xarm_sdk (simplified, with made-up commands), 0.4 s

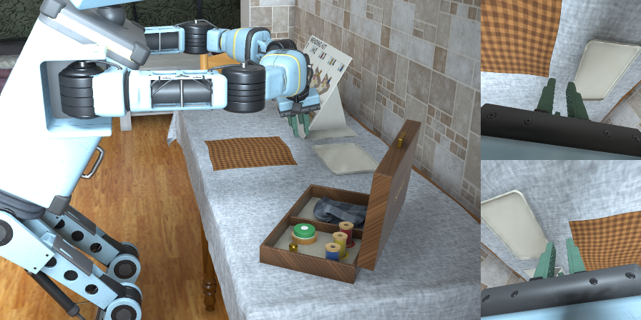R 632 26 112, 19 24 -95, -98 8 -18, 20. L 642 115 113, 16 -26 -95, 98 -6 18, 20. Base. Camera 171 -1483 658, 17 91 -37, 98 -19 -1
right.set_servo_cartesian([632.4, 26.2, 112.2, -169.5, 14.3, -91.8])
right.set_gripper_position(151)
left.set_servo_cartesian([642.4, 115.5, 112.8, 169.2, 14.2, 83.7])
left.set_gripper_position(151)
base.move(0.0, 0.0, 0.0)

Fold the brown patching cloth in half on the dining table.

right.set_servo_cartesian([602.8, 35.9, 107.3, -171.9, 10.8, -92.4])
right.set_gripper_position(174)
left.set_servo_cartesian([613.0, 153.9, 109.2, 171.8, 10.9, 84.7])
base.move(-0.1, 0.0, 0.0)
